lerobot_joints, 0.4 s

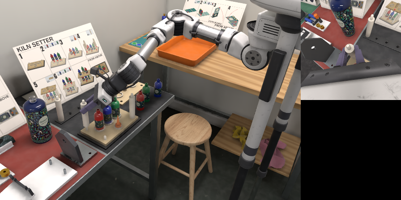R joints -5 98 -102 104 -136 56 79, 629 541 930, 48 60 -64, 78 -63 -1, 23. Torso joints 635. Camera -136 999 1564, 56 -60 -57, -72 -69 3
{"j1.pos": -4.7, "j2.pos": 97.9, "j3.pos": -102.5, "j4.pos": 104.4, "j5.pos": -136.1, "j6.pos": 55.5, "j7.pos": 79.4, "grip.pos": 21, "t1.pos": 635.1}

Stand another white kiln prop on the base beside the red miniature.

{"j1.pos": -4.8, "j2.pos": 96.8, "j3.pos": -103.1, "j4.pos": 104.3, "j5.pos": -137.7, "j6.pos": 55.5, "j7.pos": 79.9, "grip.pos": 0, "t1.pos": 635.1}
